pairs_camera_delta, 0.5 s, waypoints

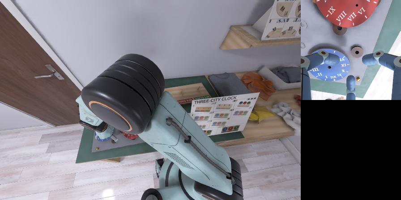R -248 223 637, 0 56 83, -14 82 -56, 47, tips 0 -31 132, 27 16 133, -27 16 132. Base. Head -7 56. Camera 734, 0 -56 -83

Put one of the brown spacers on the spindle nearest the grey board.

position x=+4 y=+34 z=+13 rotation rx=-0.5 ry=+0.0 rz=+0.1 thumb thumb_x=+0 thumb_y=+0 thumb_z=+0 index index_x=+0 index_y=+0 index_z=+0 middle middle_x=+0 middle_y=+0 middle_z=+0
